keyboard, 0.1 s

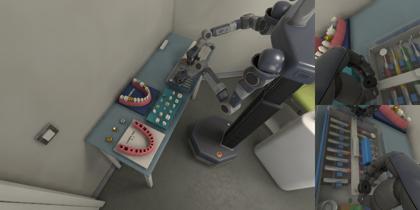R 277 950 1009, 0 100 0, -82 0 -57, 19, tips 13 30 124, 24 64 125, 7 64 125, -10 42 56, -22 42 51. L 171 951 811, 1 100 0, 97 -1 -26, 18, tips 17 -29 125, 24 -63 126, 5 -63 125, -10 -42 56, -22 -42 51. Base. Camera 1025, 0 84 54, 100 0 0

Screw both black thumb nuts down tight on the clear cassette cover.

R> e9 x15 L> i1 e8 x15
